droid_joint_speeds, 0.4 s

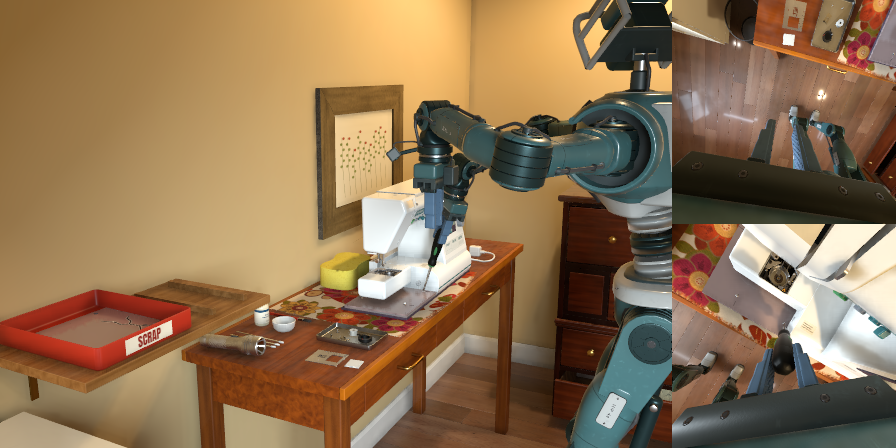R joints 85 35 -102 97 -113 71 -157, 523 -143 945, 30 -3 -95, 68 -70 23, 25. L joints 92 77 -80 123 97 -99 46, 358 328 1095, 1 0 -100, 1 -100 0, 24. Torso joints 469. Base. Camera -138 1598 1382, 48 -85 -21, -87 -49 -2

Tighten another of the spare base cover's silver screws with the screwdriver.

[-0.03, 0.01, 0.04, 0.02, -0.03, 0.02, 0.29, 1.00, 0.00, 0.00, 0.00, 0.00, 0.00, 0.00, 0.00, 0.77, 0.000, 0.000, 0.000, 0.000]
